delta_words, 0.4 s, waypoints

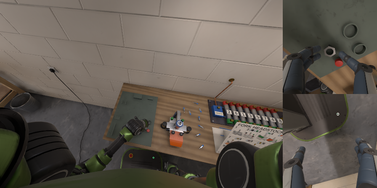R 205 1189 -85, 3 100 8, 37 -9 92, 126, tips 0 -75 146, 12 74 147, -12 74 147. L 11 870 219, 1 100 0, 79 0 61, 46, tips 0 32 145, 12 -31 146, -12 -31 146. Base. Camera 1727, 0 84 54, 100 0 0

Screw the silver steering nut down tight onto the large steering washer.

R right 0 tipaway 0t500500500 L down 12 tipaway 0 open 1t500500500i500500500m500500500 B500500500
